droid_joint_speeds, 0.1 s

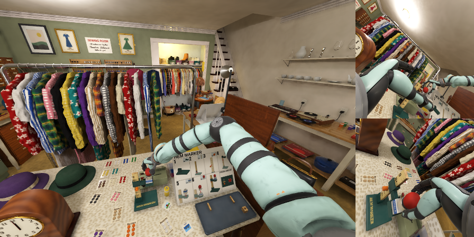R joints 96 41 -119 81 74 -19 62, 582 -106 244, 3 4 -100, 88 48 4, 46, tips 12 10 105, 20 69 106, 5 69 105. L joints -11 42 -26 104 -1 43 92, 348 182 266, 21 -96 17, -92 -25 -30, 81, tips 13 10 103, 18 -89 104, 3 -89 105. Torso joints 372. Base. Camera 88 -39 778, 82 -40 -41, -43 -90 1

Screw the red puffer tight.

[0.00, 0.00, 0.00, 0.00, 0.00, 0.00, 0.00, 0.50, -0.001, 0.056, 0.000, 0.000, -0.042, 0.000, 0.000, -0.047, 0.000, 0.00, 0.00, 0.00, 0.00, 0.00, 0.00, 0.00, 0.00, 0.000, 0.000, 0.000, 0.000, 0.000, 0.000, 0.000, 0.000, 0.000, 0.000, 0.000, 0.000, 0.00]
